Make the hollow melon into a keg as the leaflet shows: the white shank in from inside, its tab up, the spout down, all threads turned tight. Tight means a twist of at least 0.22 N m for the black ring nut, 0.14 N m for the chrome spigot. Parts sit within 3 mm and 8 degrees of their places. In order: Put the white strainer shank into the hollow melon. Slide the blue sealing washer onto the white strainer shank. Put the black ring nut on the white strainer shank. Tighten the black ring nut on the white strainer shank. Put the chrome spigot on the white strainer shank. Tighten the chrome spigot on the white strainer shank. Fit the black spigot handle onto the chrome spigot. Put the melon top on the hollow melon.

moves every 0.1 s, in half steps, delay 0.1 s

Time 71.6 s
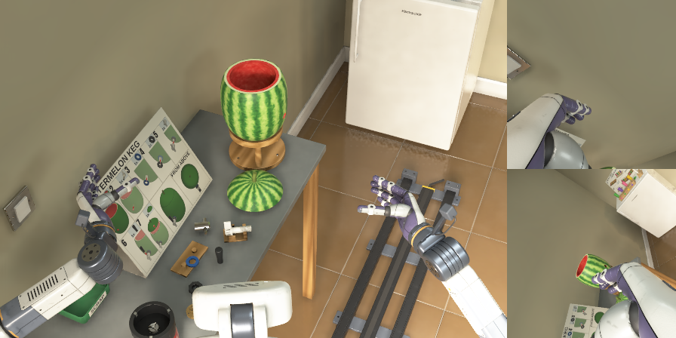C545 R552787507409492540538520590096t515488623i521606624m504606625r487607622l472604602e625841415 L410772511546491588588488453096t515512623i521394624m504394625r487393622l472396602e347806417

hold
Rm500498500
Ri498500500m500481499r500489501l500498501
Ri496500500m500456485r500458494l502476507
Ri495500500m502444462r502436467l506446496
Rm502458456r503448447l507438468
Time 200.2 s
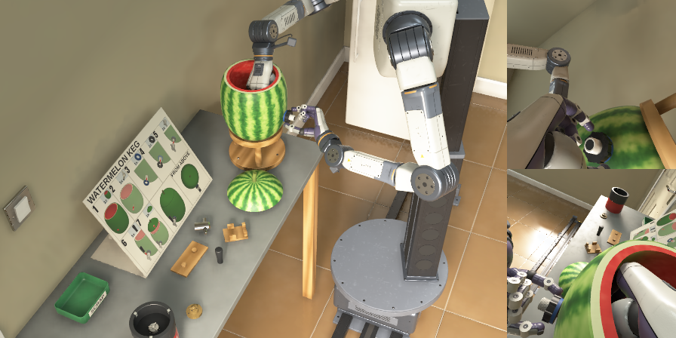C545 R498846659530595492455507411000t516538624i516554626m506545563r490543556l478541551e534812755 L512855653408500540464541416030t515485624i515422626m507457574r490460566l479461560e604832563

L500500500605498457500
L500500500605498457500
L500500502605500457500
L500500504603500457500
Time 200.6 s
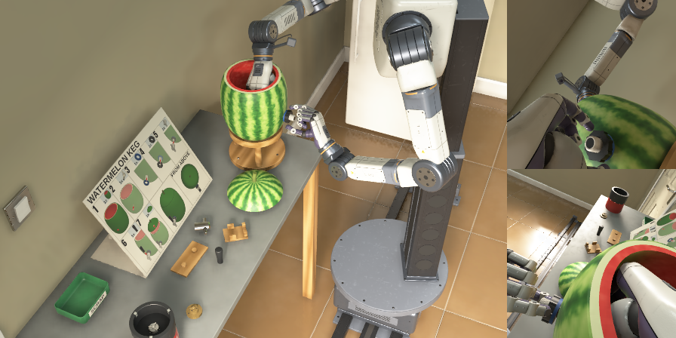C545 R498846659530595492455507411000t516538624i516554626m506545563r490543556l478541551e534812755 L511855652408499539487595472030t515485624i515422626m507457574r490460566l479461560e607839580

L500500502603500455500
L500500502601500455500
L500500502601498457500
L500500502595498460500
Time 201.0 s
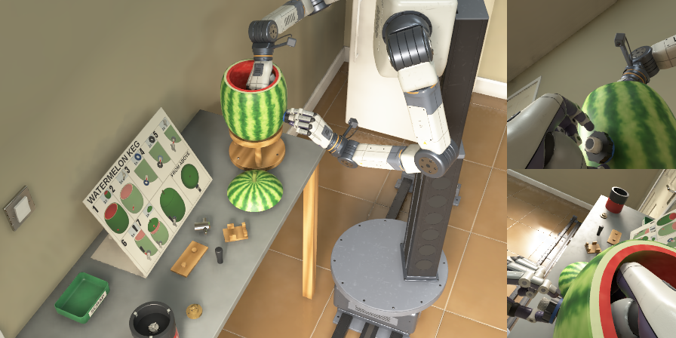C545 R497846659530595492455507411000t516538624i516554626m506545563r490543556l478542551e534812755 L511855652408499539519587545030t515485624i515422626m507457574r490460566l479461560e613841596

L502500502559500474500
hold
hold
hold
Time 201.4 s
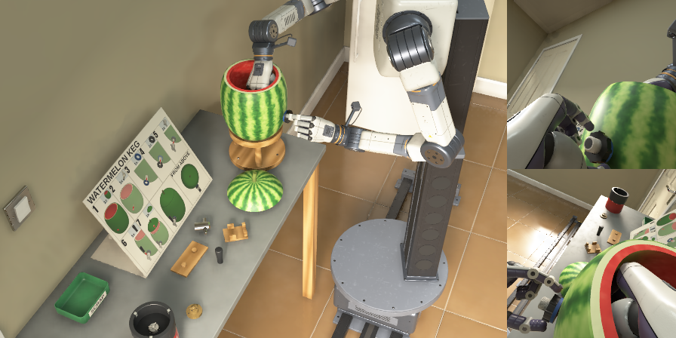C545 R498846659530595492455507411000t516538624i516554626m506545563r490543556l478542551e534812755 L512855653408499539528570566030t515485624i515422626m507457574r490460566l479461560e616840600

hold
hold
L502500504t500493500i500507500
L500500504t500488500i500512500
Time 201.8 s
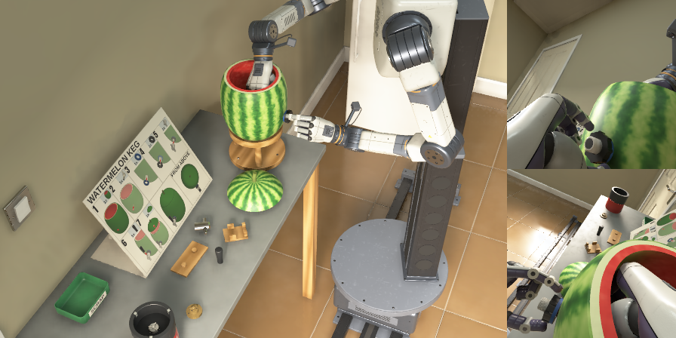C545 R498846659530595492455507411000t516538624i516554626m506545563r490543556l478541551e534812755 L512855653408500539528570566029t515484624i515423626m507457574r490460566l479461560e616840600

Rt501512496i502487495 L500498504t500488500i500512500
Lt500499500i500502500
Lt501496499i501506498m500500499r500500499l500500499
L500500500494500503500t501490497i502511496m500500497r500500497l501500497
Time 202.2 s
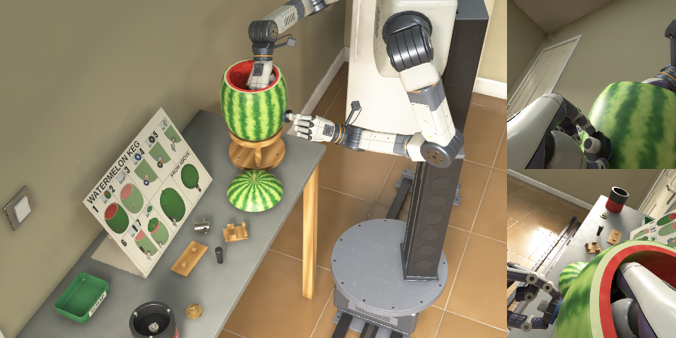C545 R497846659530595492455507411000t515538624i516554626m506545563r490543556l478542551e534812755 L512854653408500539527570566020t515478625i515429626m507457574r490460566l478461560e616840601

L500500500458500518500t501487497i501513497
L500502500420500534500t501486497i501515497m500500497r500500497
L500502498401500544500m500500497r500500497l501499497
L498502500399500543500m500500497
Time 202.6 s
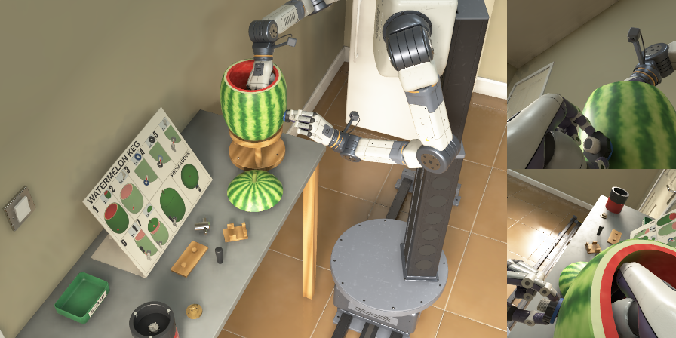C545 R498846659530595492455507411000t515538624i516554626m506545563r490543556l478542551e534812755 L512854653408499539510597524018t516477624i514430625m507457570r490460562l479461556e611841592

L498502500397500543500t500486497m500500497r500500497
L500500500397500543500m500500497r500500497l500500498e475482411
L500500500395500545500
L500500498397502543500t499486497m500500497r500499497l500500498
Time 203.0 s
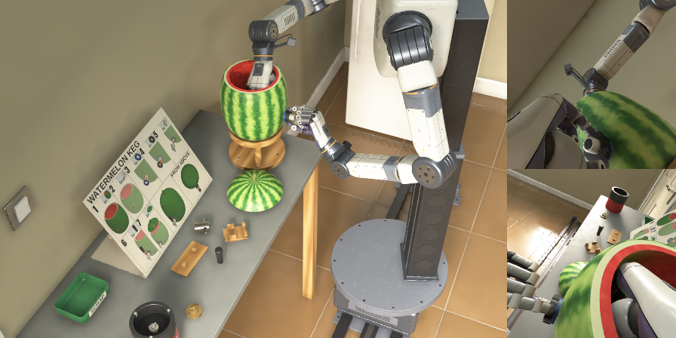C545 R498846659530595492455507411000t515538624i516554626m506545563r490543556l478541551e534812755 L511854654408499538479584451018t516477624i514431625m507457566r490460559l479460553e606838575

L498500498397502543500
L500500500397500543500
Ri502489496 L500500500397500543500m500499499r499499499l500499499
L500500500397502541500
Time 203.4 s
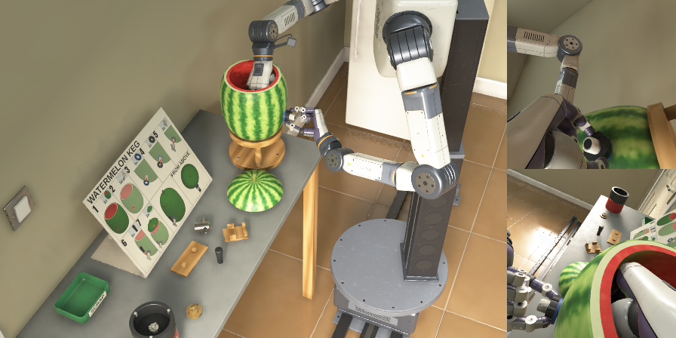C545 R498846659530595492455507411000t515538624i516554626m506545563r490543556l478541551e534812755 L511855654408499539462517409019t515477624i514431625m507456564r490459557l479460552e602830559

L498498502401500542500
L496496500403498542500m500499499r500498499l500499499e373446428
L496498498401498542500e362456457
L496502498397500541500
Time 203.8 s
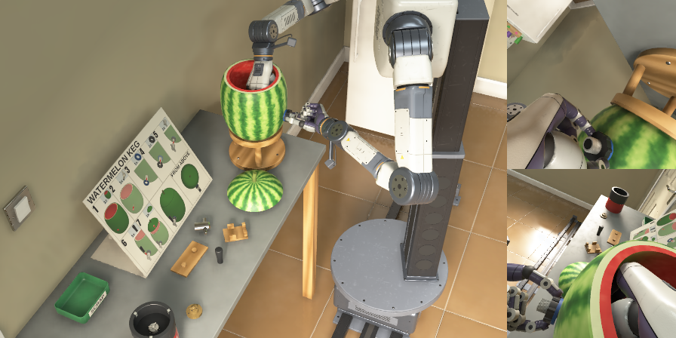C545 R498846659530595492455507411000t515538624i516554626m506545563r490543556l478542551e534812755 L511854654408498538470441425019t516477624i514431625m507455563r490457556l478458551e579821545

L498500500395500541500e408512530
L498500500399500539500
L500500502435500525500
hold
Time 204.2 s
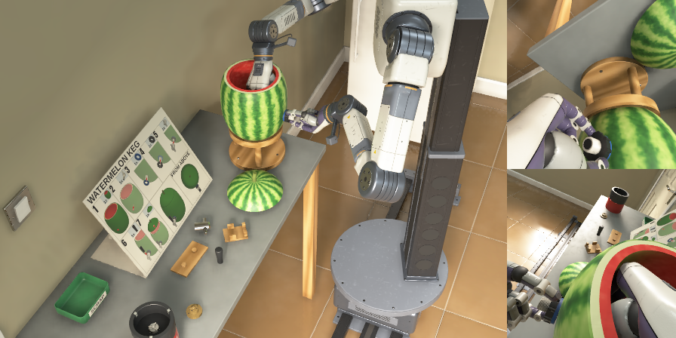C545 R498846659530595492455507411000t515538624i517554626m506545563r490543556l478541551e534812755 L511854653408499539492403479019t515477624i514430626m507455563r490457556l478458551e565824552

L500500502496498500500
Lt498486496i503514496
L500500502500500500500
Rt503515495i502487496 Lt499489497i502512497
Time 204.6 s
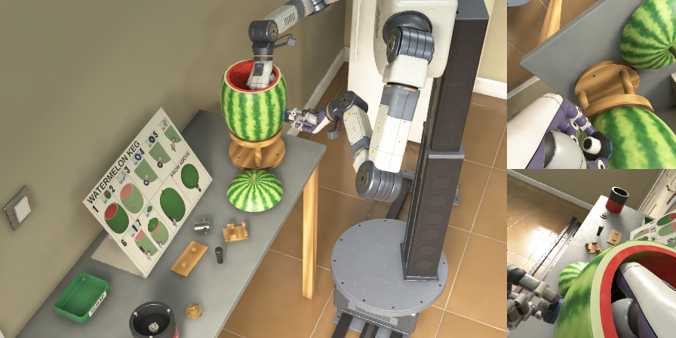C545 R498846659530595492455507411000t515538624i517554626m506545563r490543556l478541551e534812755 L511854653408500539492402481019t514477624i515430625m507455563r490457556l478458551e565825553

Rt503518493i502484494 Lt500496499i500505499
Ri503483493 Lt501501500i499499500
Rt503518493 Lt501503500i500497500
Lt501505500i500495500
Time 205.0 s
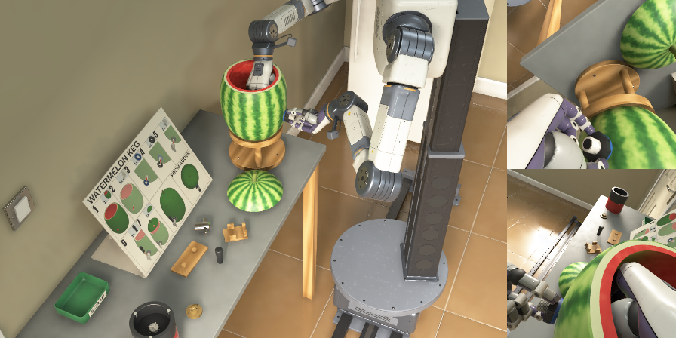C545 R497846659530595492455507411000t516538624i518554626m506545563r490543556l478541551e534812755 L511854653408500539492402481022t515478624i514428625m507455563r490457556l478458551e565825553

Lt500508500i500492500m500501505r500501502l500501501
Lt500505500i500493500m500502507r500502506l500502505
Li500497500m499501508r500502504l500502504
L500500500504500498500m499500506r500503504l501501506
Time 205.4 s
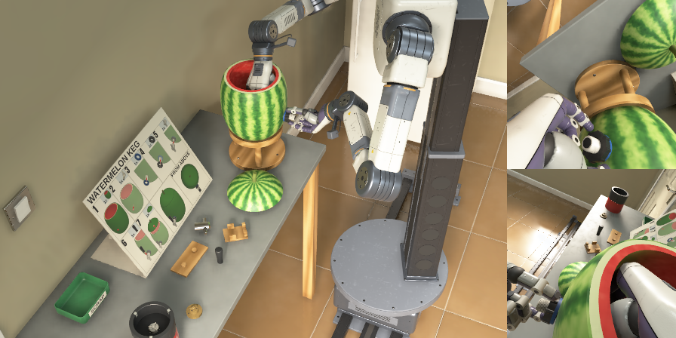C545 R497846659530595492455507411000t517538624i519554626m506545563r490543556l478541551e534812755 L511854653408499539492402481031t515485624i515421625m507457569r490459560l478460554e565825553

L500500500538500484500m500500505r500502504
L500502500578500468500m500500503l501500504
L500500498599500458500
L502500500605502457500r500499502
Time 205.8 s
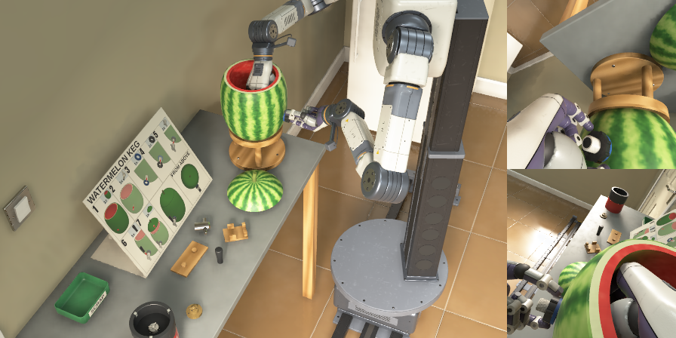C545 R497846659530595492455507411000t517538624i519554626m506545563r490543556l478541551e534812755 L511854654407499538476425439031t515485624i515421625m506457574r490461564l479461559e571820545

L502500502601504457500
L504504500599504456500
L504502498599502458500e619550571
L502502496601500459500r500500501
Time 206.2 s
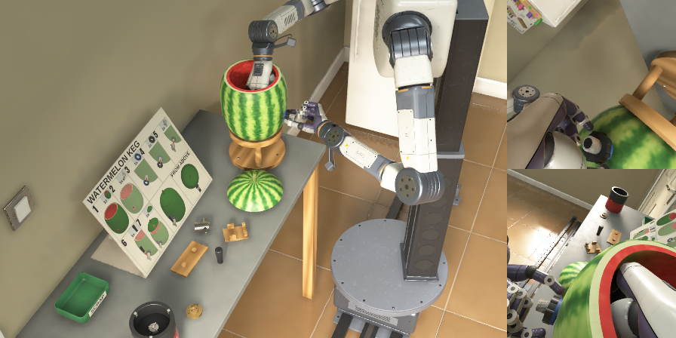C545 R497846659529595492455507411000t517538624i519554626m506545563r490543556l478541551e534812755 L511855654408501540460495408031t515485624i515421625m506457574r490460565l479461559e596827553

Rt503518493i500482493 L498498496603498457500
L498500498603498457500
L498500500603498457500
L500500502603498457500
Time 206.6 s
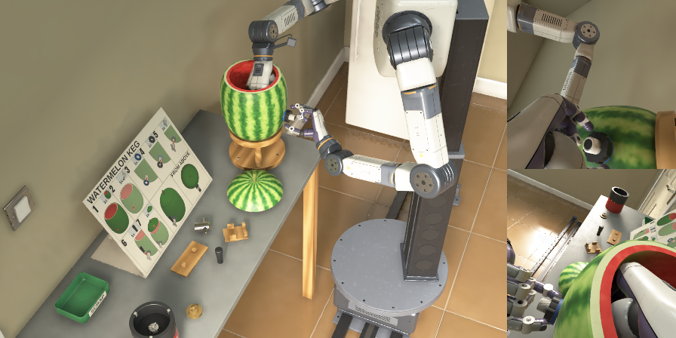C545 R498846659530595492455507411000t516539624i516554626m506545563r490543556l478541551e534812755 L511854653408500540472570435031t515485624i515421625m506457574r490460566l479461559e604835569

L500500502603498457500
L500502502603498457500
L500502502603500457500
L500500502603500457500
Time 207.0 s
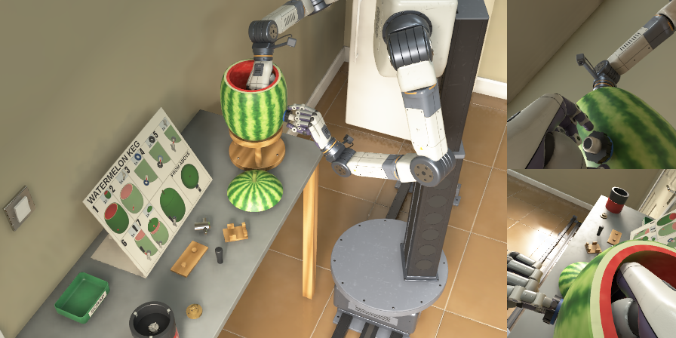C545 R498846659530595492455507411000t516539624i516554626m506545563r490543556l478541551e534812755 L511855653408499539501600504031t515485624i515421625m506457574r490460566l479461559e607841586

L500498502603500455500
L500500504601500457500e536498562
L500500504570498469500
L500500502528498487500
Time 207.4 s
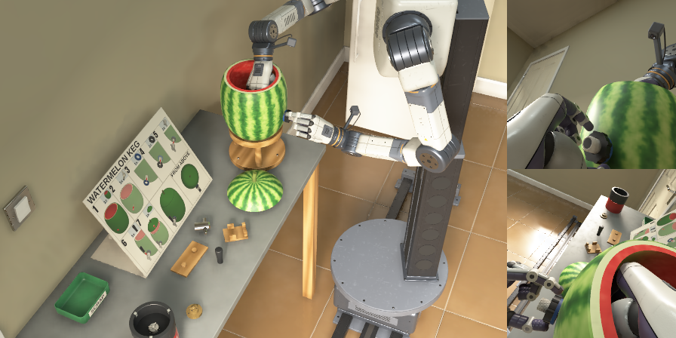C545 R498846659530595492455507411000t516539624i516554626m506545563r490543556l478541551e534812755 L511854654408499539526572564031t515485624i515421625m506457574r490460566l479461559e614841598

hold
hold
Lt500496500i501504500
Lt500488500i501512500
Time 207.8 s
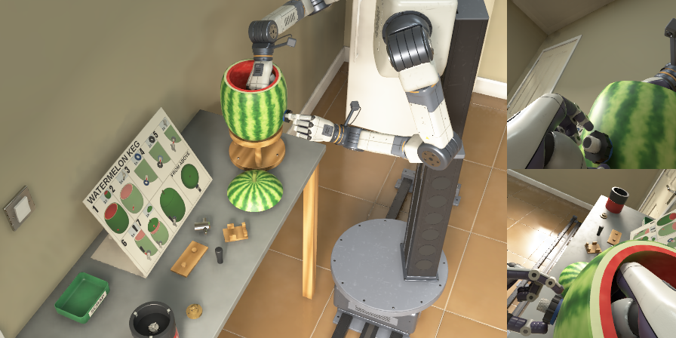C545 R498846659530595492455507411000t516539624i516554626m506545563r490543556l478541551e534812755 L511855653408500539527571566028t515483624i515423625m506457574r490460566l479461559e614841599

Li500512500
Lt500490500i500510500
Lt500497499i500505498r500500499
Lt501489497i502513496m500500497r500500497l500500498
